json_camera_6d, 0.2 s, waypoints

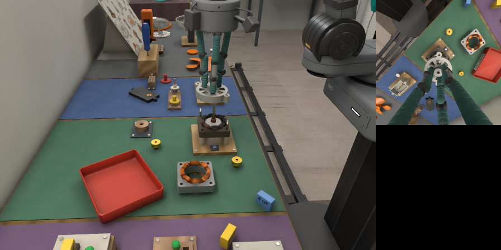R 60 -102 716, 0 83 56, 4 56 -83, 24. Base. Camera 489, -1 -83 -56
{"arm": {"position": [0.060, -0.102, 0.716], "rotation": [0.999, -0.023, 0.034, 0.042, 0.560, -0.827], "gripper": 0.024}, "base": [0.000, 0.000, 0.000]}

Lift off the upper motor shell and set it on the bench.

{"arm": {"position": [0.024, -0.118, 0.727], "rotation": [0.999, -0.026, 0.033, 0.042, 0.558, -0.829], "gripper": 0.018}, "base": [0.000, 0.000, 0.000]}
